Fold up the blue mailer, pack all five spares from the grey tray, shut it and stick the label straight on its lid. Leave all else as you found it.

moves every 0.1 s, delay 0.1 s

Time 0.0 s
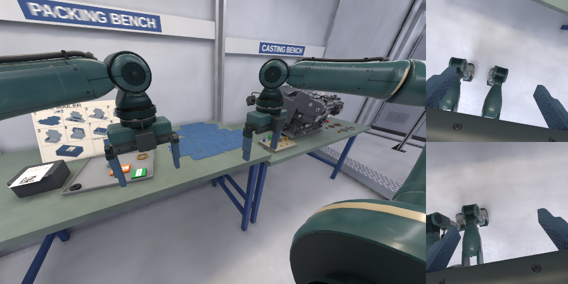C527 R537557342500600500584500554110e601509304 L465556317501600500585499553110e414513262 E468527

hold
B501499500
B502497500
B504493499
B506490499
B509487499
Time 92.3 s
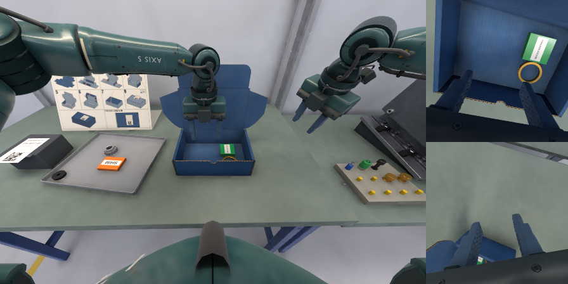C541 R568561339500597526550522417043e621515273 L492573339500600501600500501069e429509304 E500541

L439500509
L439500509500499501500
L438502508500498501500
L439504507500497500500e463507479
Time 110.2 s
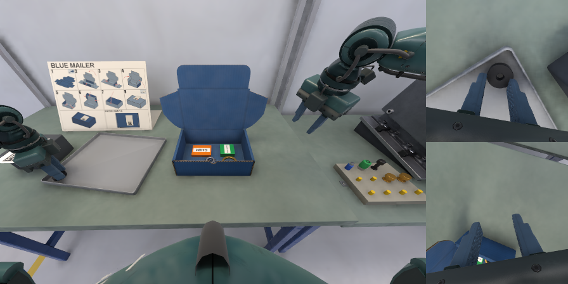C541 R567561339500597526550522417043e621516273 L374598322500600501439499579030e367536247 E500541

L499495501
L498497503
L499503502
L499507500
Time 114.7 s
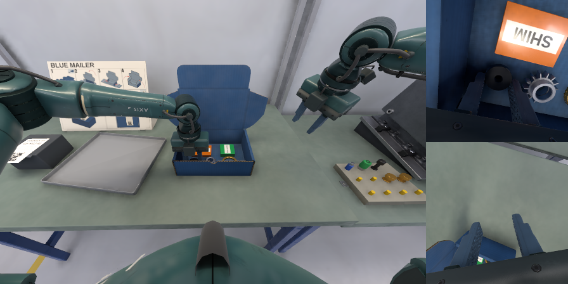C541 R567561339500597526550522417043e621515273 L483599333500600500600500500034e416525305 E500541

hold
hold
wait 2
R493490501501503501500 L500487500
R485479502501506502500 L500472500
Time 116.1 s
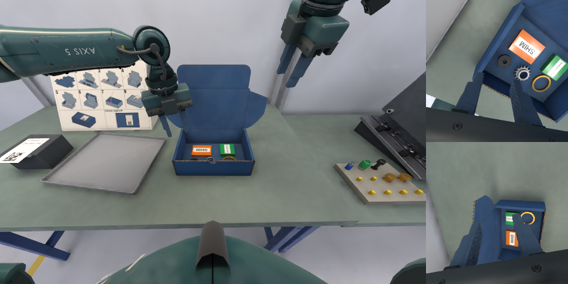C541 R543526343499595532516532407043e600495281 L473564335508600504591491541038e404511294 E500541

R450483523501507502500e447487519 L470477508500466492500e477496479
R449493527501505502500 L473479510499465493500e483497482
R451498527501504502500 L480481517497466493500e493495490
R455501526501503501500 L487482523495466492503
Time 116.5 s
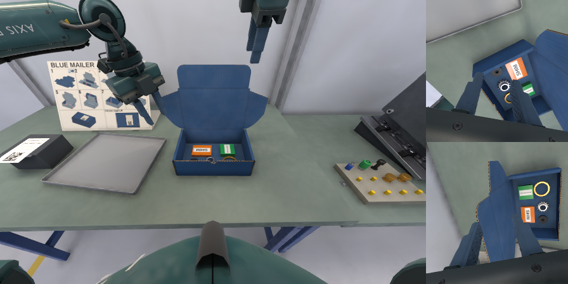C541 R521517352500594534503534406043e577489290 L460553338517598511556482581038e393509285 E500541

R471510521 L492485528493466491500
R488518514 L496488532492467491504
R499514508501500501500 L499488533491468491500
L499489530492470492500
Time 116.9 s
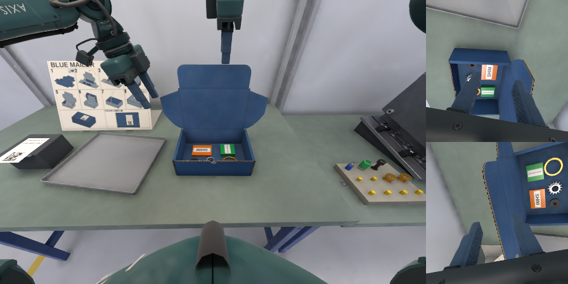C541 R508520361500594534500534406043e562492295 L456546350524596511506487599045e396508287 E500541

L498491525494476493500
L499494518496483495500
L500497509498491497500
L500499503
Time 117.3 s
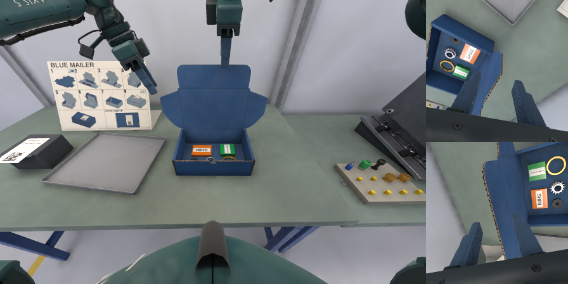C541 R508522362500594534500534406043e562492296 L455542361530595511468499595045e403507292 E500541

hold
hold
R500509504
R500519507
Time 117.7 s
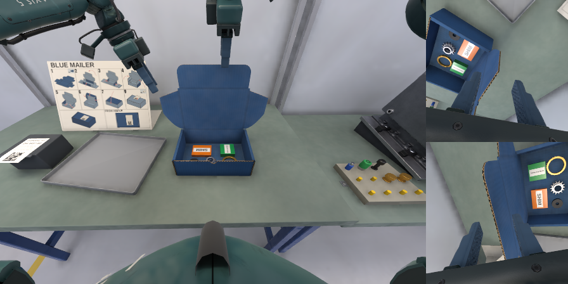C541 R508522362500594534500534406043e562492296 L455542362531594511466500594045e403507292 E500541

R500526510
R500524509500500500485
R500515500502500500500
R500505491504500500476
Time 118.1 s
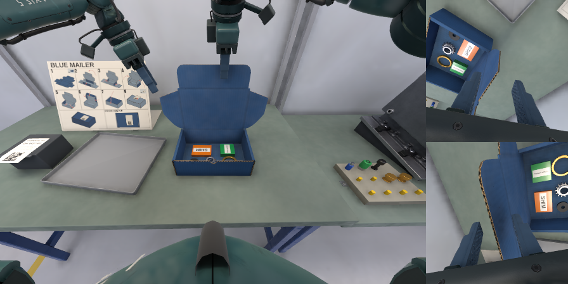C541 R508531365500594534500534406038e563496298 L455542362531594511466500594045e403507292 E500541

R500500486505500500500
R500501484504500500480
R500502485504500500500
R501503485506500500500
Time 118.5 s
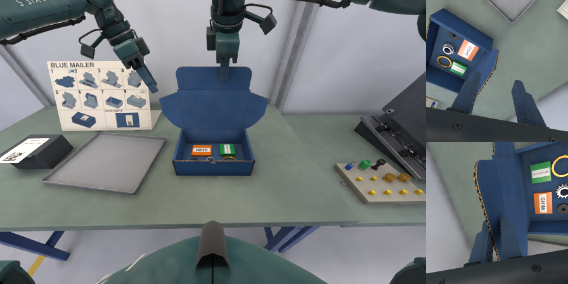C541 R508533360500592540500540408009e569494296 L455542362531594511466500594045e403507292 E500541

R501503485515500500500e517486485
R500504483525500499500
R500506484532500499500
R500508486535500499500
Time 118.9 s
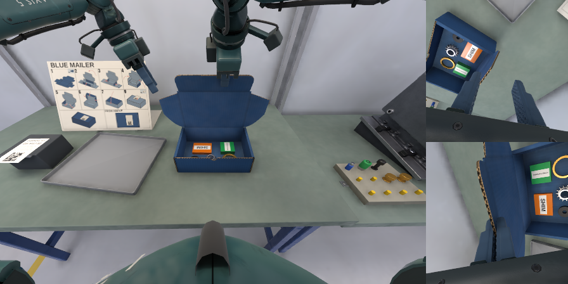C541 R508535353500581559500559419002e576489290 L455542362531594511466500594045e403507292 E500541

R500509488536500499500
R499510490537500499500
R499510493536500499500
R498509495534499500500
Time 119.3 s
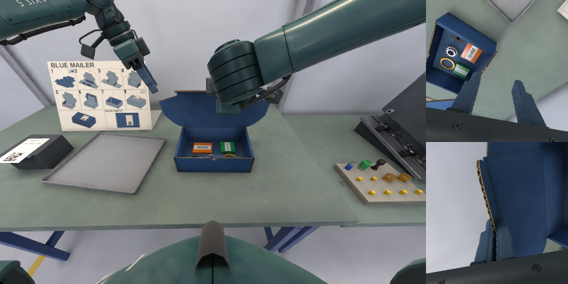C541 R508540347501540592500592460002e574484286 L455542362531594511466500594045e403507292 E500541

R498509497532499500500
R498508499530499500500
R499507500527500500500e449519513
R499506500524500500500e451518507
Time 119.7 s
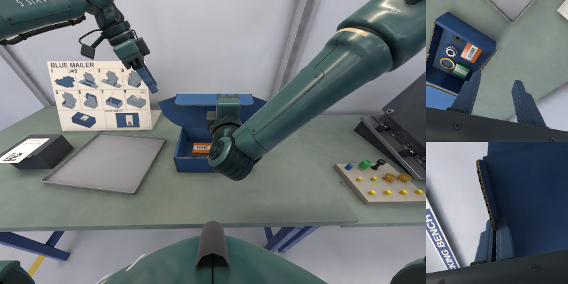C541 R508544346500493600500600507002e556491294 L455542362531594511466500594045e403507292 E500541

R499503500514500500500
hold
R500499500501500500500
hold
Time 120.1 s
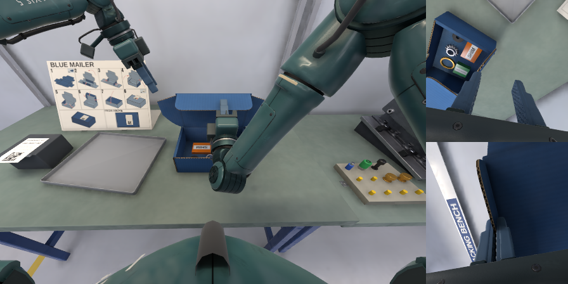C541 R508546346500471596500596529002e543496297 L455542362531594511466500594045e403507292 E500541

R500499501500500500512
R500498506
R501498510498500500524
R501496507490500500500
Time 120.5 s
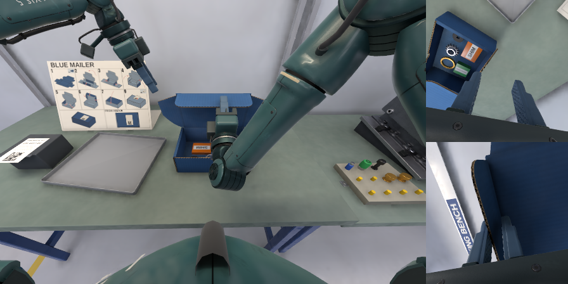C541 R508545348500472596500596528019e544495296 L455542362531594511466500594045e403507292 E500541

R501493501482500500516
R501489494479500500500
R503487492477500500503
R515488495472500505500
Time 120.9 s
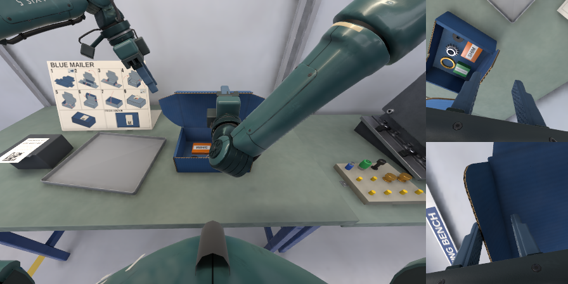C541 R508541347500498600500600502042e555487291 L455542362531594511466500594045e403507292 E500541

R527490498467499510497e574486468
R536493501466499515500
R540494502466499518497e581520475
R541497504466500517500e569531482
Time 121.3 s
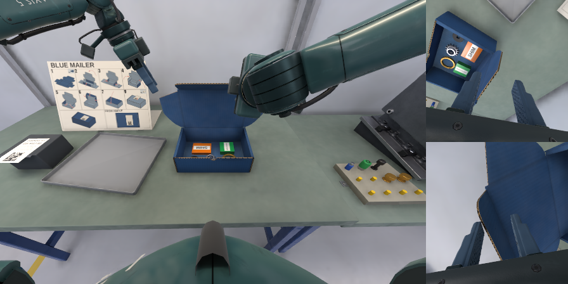C541 R521537347495545589483588455037e585481278 L455542362531594511466500594045e403507292 E500541

R541498507466500517503 L500502501
R537502514465499514500 L502508501502499500500
R532507522465499511505 L505513502504499501500
R525511526467499508500 L503510502503499500500
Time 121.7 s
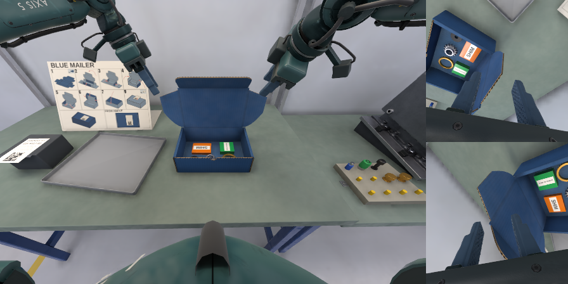C541 R538536352479580556467548419044e607494273 L456544362530594514465498594045e402508292 E500541

R521511526470498506500
R514513521476498505500 L500500500
R505520516485499503500
R500519510493500501500
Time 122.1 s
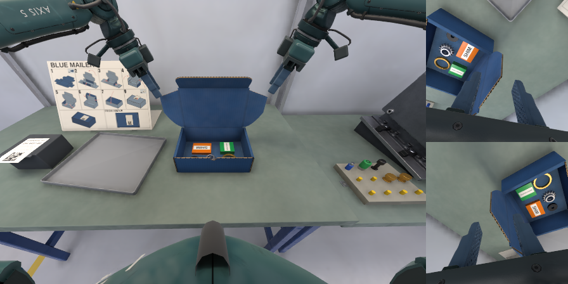C541 R546542362470593519466508406045e601502287 L456546363531594515465496594045e401509291 E500541

hold
R500501501
hold
hold
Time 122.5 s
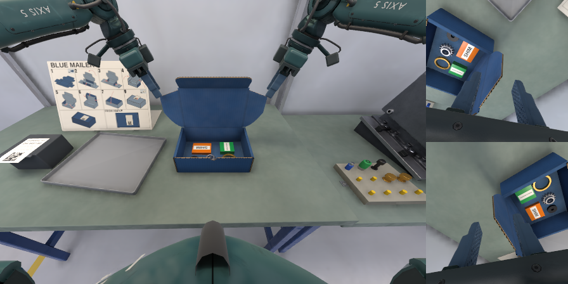C541 R546545364470594515466504406045e598505291 L456546363531594515465496594045e401509291 E500541

R497508502500500500494 L503508502500500500494
R494516505500500500485 L505516503500500501485e502502502
R493522507 L506522504e502503503
R493521506500500501484 L507521504501500500485
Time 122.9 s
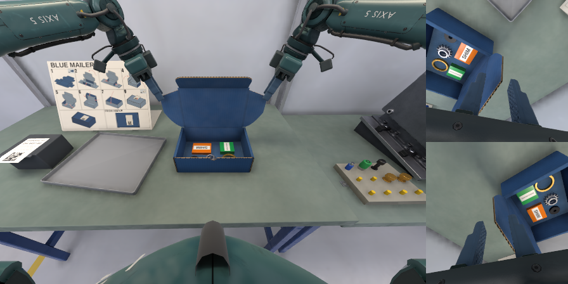C541 R544550366470594515466504406030e597506292 L458551364530594515465496594030e402509292 E500541

R495513500500501501500 L504514499500498499500
R497505494500504500486 L502504494500496499486
R498500489501506500500 L502500490501494500500
R497499488502507500495 L504500487501493500491
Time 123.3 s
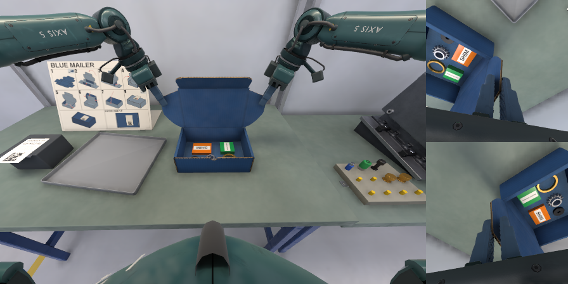C541 R542555365470594516463504407007e598508293 L460556363530594517461496592007e401511292 E500541

R497499488501510501500 L504500488501490499500
R496499488501514501500e506489488 L503500489501486499500
R494498489502520501500e502484487 L506499489501480499500
R491498490502527502500e498482488 L508499489501474498500
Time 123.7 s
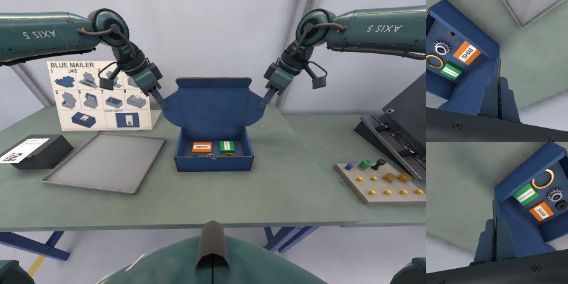C541 R540555359472593524447506415003e601504288 L461556357527593524445494583002e397509288 E500541

R488499491502532502500e492479490 L511500491502469497500
R487500491503534503500e489481494 L512500492503467497500
R485501493504534503500e486484498 L514501494504467497500
R484502495504533503500e482488502 L514502495504467496500
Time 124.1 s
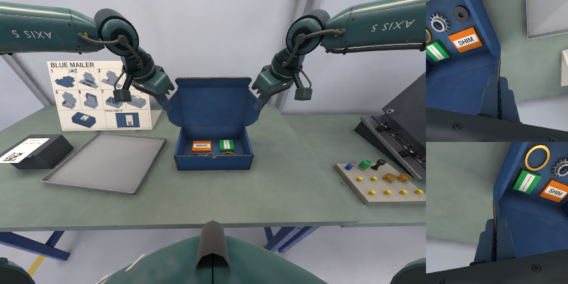C541 R535555355483591538414505450003e599496284 L466556353515591538413495548002e399502285 E500541

R484503495506532504500e480489503 L514504495506468495500
R485505493509529505500e480487501 L514505494508472495500
R488509490514524505500e485490501 L512509491514477495500
R491514487519517504500e493499504 L508515487519484496500e514488498
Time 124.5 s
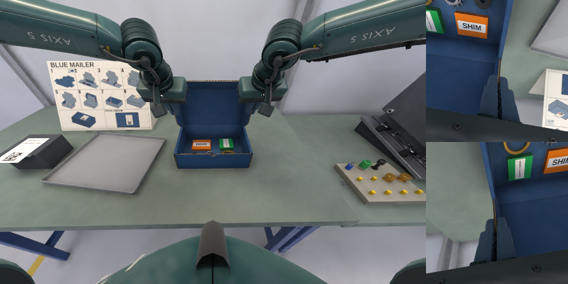C541 R529558353498585552400501495003e591490284 L471558351501586551400499504002e408493285 E500541

R495518484523509502500e498506507 L504520484523492498500e507500504
R498522484526502501500e500515514 L501523483524498500500e502514514
R500525486528498499500e496525524 L500527484525501501500e505525525
R500526487528497498500 L500528487527503502500
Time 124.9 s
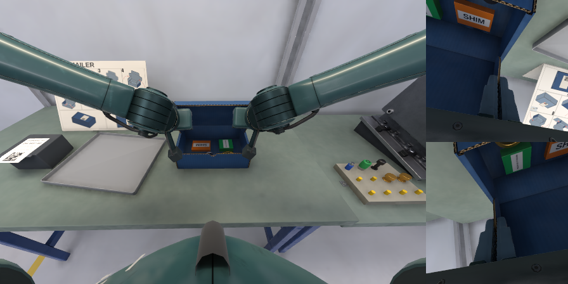C541 R528566346502561579400497505003e589493288 L472567344496561579400502494002e411493287 E500541

R499526490520496498500 L500527490519504502500
R500525492510496498500 L500527492509503502500
R500519496503498497500 L500520495501502502500e509512510
R499509499
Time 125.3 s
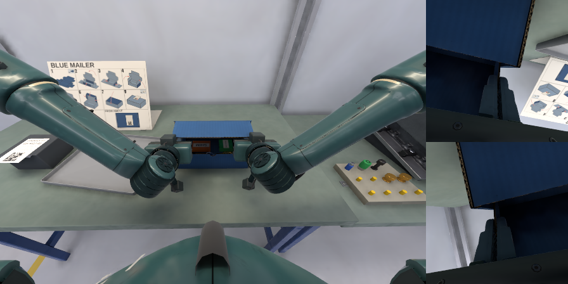C541 R528577342499539592400498500003e584505298 L472577340499537593400501498002e418505299 E500541

hold
hold
R501500502496498499505 L500501501495502501510e489498495
R503498502493496499518e519495489 L500498502492504501520e478497490
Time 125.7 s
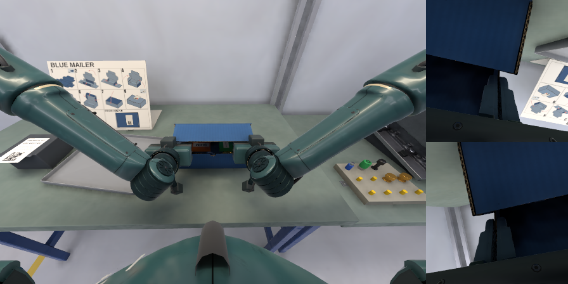C541 R528578341499539592400499500003e583506300 L472578340499538593400500499002e419506299 E500541

R504495503490493498500e536500483 L499496503488508501500e463498482
R506493502487488498520e549505474 L497493503486513502523e450503473
R507494498485480497500e560511463 L495492499484522503500e438510462
R508495495485472496506e560514455 L492493495485529504507e437514453
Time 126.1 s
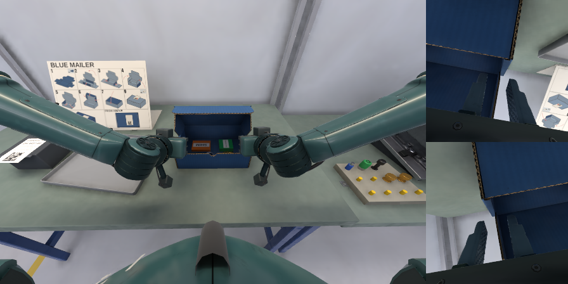C541 R530575342487554583401501484033e597506292 L471576341512554583401499515033e405506292 E500541

R510495495489472496500e544506456 L489493495489529503500e454508454
R512495496493475497500e526494462 L487494497493526503500e473496461
R513496497494476497496e512484469 L487494497495524503503
R513496500496480498500e506485478 L488492498496519503500e497481477
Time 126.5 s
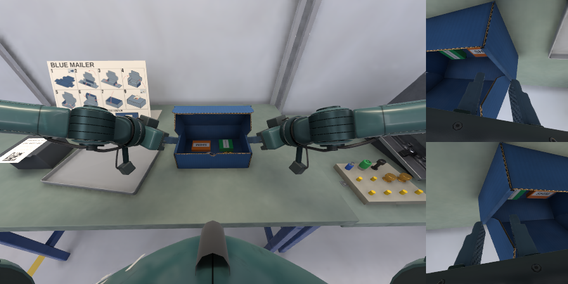C541 R535573340461567563415501447036e617508274 L466573339539567563416499554039e384508273 E500541

R512496502498485499500e506496486 L490491501498514503500e499489486
R511497503498487499500e509508491 L491491502498512504500e496499491
R511497504498487499500e512518493 L491491501498512505500e491510494
R511497503498486499500e514525496 L492491500498513504500e489518496
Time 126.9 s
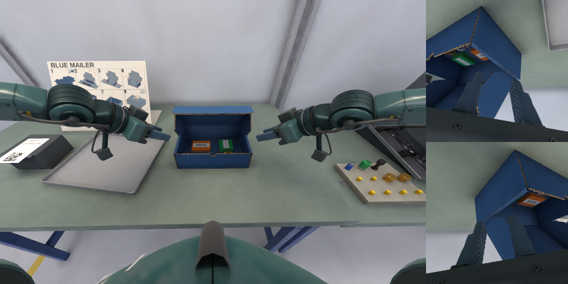C541 R541571342447569550431500427032e622509266 L461569339549572549431497573039e381505265 E500541

R513498510499484499485e514534501 L493484502497514508511e494515503
R519500523500481501500e509540511 L496470504496517515500e504504512
R524503532500480503475e501535519 L499460505496519520516e515490519
R523503536500479503500e491523527 L503456506496519521500
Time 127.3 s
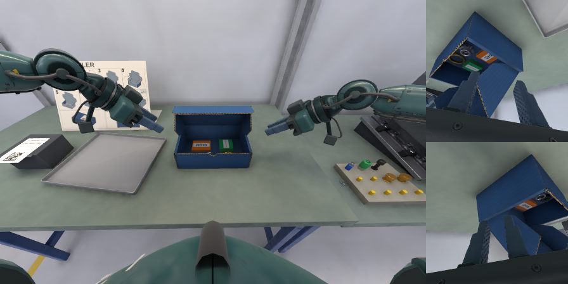C541 R548570349437569536449499414017e625520267 L459559340546582535449492586054e380509267 E500541

R520503537501478503500 L506455507496519521500
R511507538502480505495 L515462506497516519503
R494516537502482506500 L532475505498511515500
R480522535502484506500 L544485504500507511500
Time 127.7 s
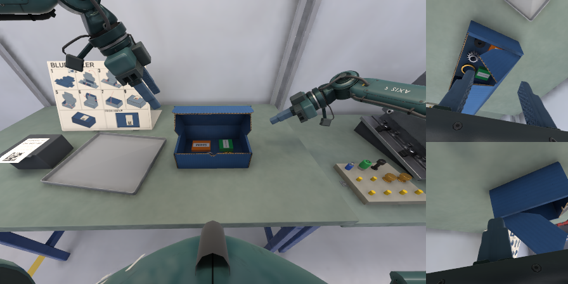C541 R554573365425564515478498402000e618529283 L464541342527594521477485596063e394497276 E500541

R472524530502486505500 L547490504500505509500e548480518
R469522524501489504500 L545491503500504507500e548484515
R465521518500491503500 L546491503501504507505e549488514
R457523509499493502500 L552491504501504508500e558492514
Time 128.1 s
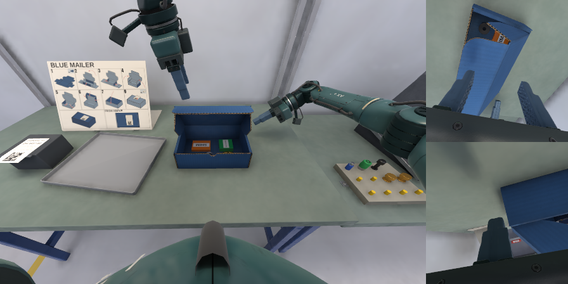C541 R541583377419558499500498400000e597540302 L485536344516597519487483598067e416488285 E500541

R452523500498494501500 L559489504500504509500e569496513
R459517495498496500500 L560488504501505510500e574502509
R470509494498498499500 L554493504501505509500e569508505
R486504496499499499500 L535507502501503505500
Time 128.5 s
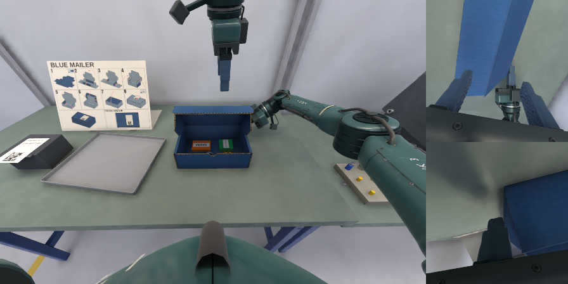C541 R522591377418557490508495400000e579547309 L510531345503598518496482598068e445487291 E500541

L517517501501501502503
L504513501
L501504500500500500500
L500500500
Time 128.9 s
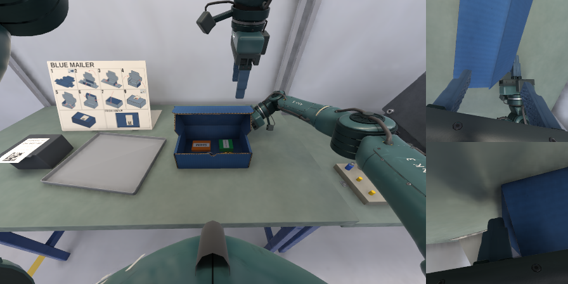C541 R520592376419557489509494401000e578547309 L517536346499598519499481598071e457490292 E500541

hold
hold
hold
R498500499 L500507498
R496500498500499500500 L500514496
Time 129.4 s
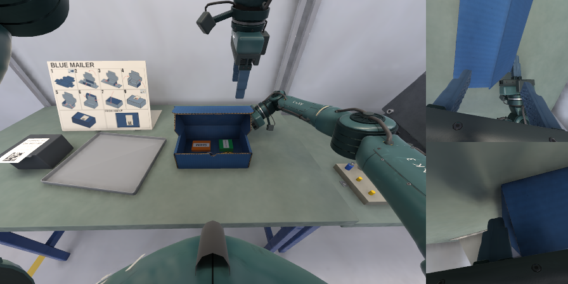C541 R520592376419557490509494401000e578547309 L517536346499598519499481598071e457490292 E500541

R497500498 L499518495
L499519495500499500500
L499521494
L500522493
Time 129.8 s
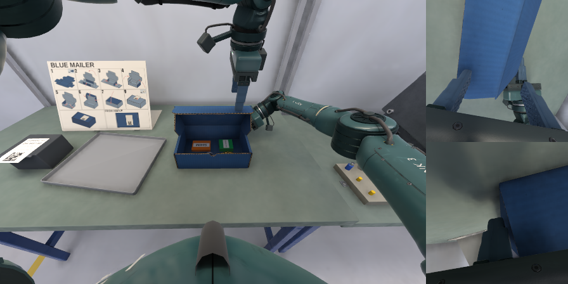C541 R519592375419557489510494401000e579547309 L517545343499598519498481598071e454491293 E500541

L500522494
L500522496
L500521499
L500521501e501503502
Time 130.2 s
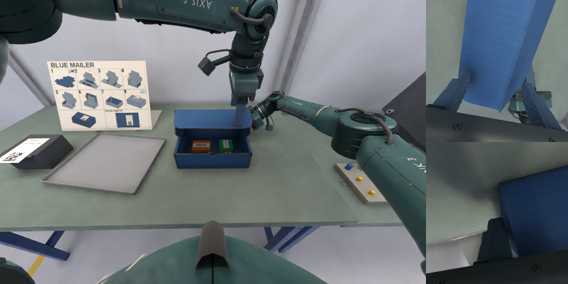C541 R519592375419557489510494401000e579547309 L517554341499598519498481598071e452492294 E500541

L500521503
L500519505
L499518507
L499517508
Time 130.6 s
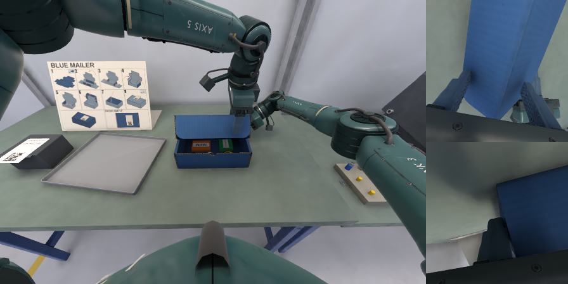C541 R519592375419557489510494401000e578547309 L517562342499598518498482598071e453494296 E500541

L499515509501500500500
L499513509
L499508507
hold
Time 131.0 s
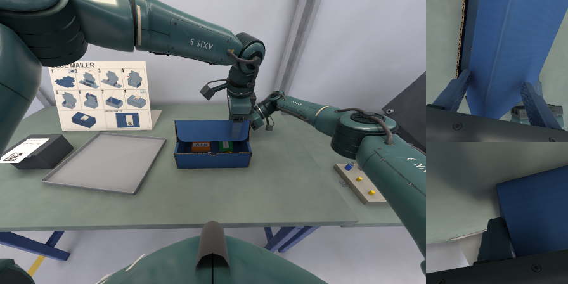C541 R519592375419557489510494401000e578547309 L517568345500598518498482598071e454498299 E500541

hold
hold
L500506500
L501511498
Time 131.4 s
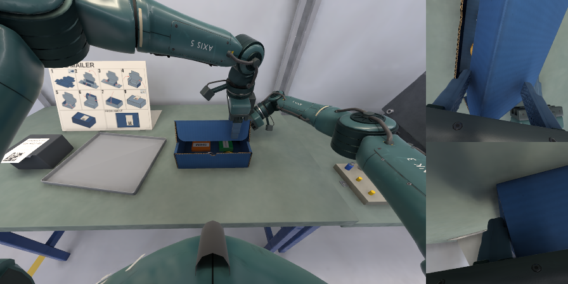C541 R519592375419557489510494401000e578547309 L517569346500598518498482598071e454498299 E500541

L501512498
L501512497500500500497
L500514496
L500515496
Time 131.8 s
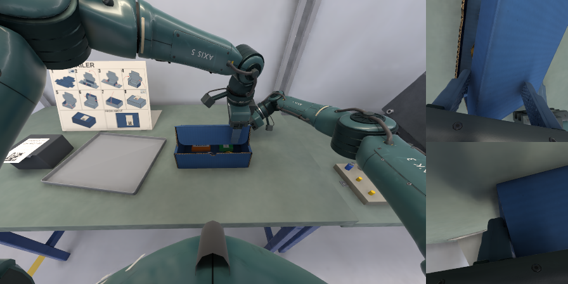C541 R519592375419557489510495401000e578547309 L517573345499598520498480598072e454499299 E500541

L500513497
L500512496498500500510
L500510493
L500508489498500500519
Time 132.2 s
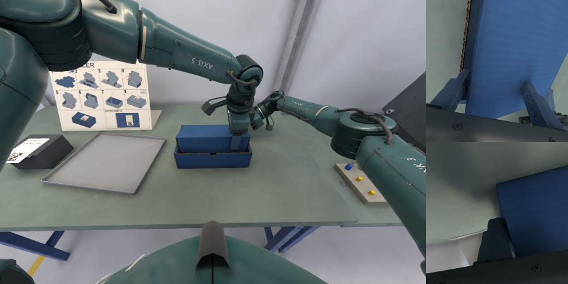C541 R519592376419557489510495401000e578547309 L517577342499598520498480598079e454499300 E500541

L500508489
L500509491
L500510494
L500510496
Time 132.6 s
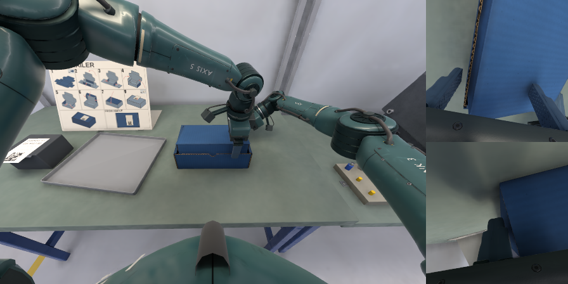C541 R519592375419557489510494401000e578547309 L517580339499598520498480598094e454499299 E500541

L500511497
L500511497
L500510498
L500508499e504501500
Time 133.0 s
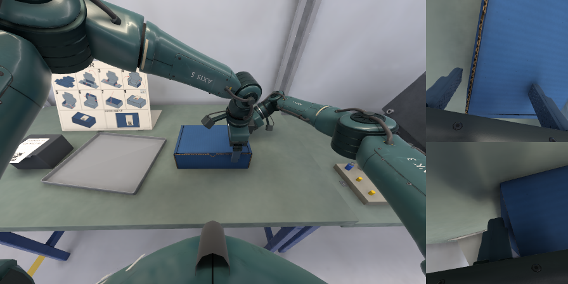C541 R519592375419557489510494401000e579547309 L517584338499598520498480598094e454500300 E500541

Le503500499
L500504499
hold
hold
R511493505501501500500 L500496499499500500493
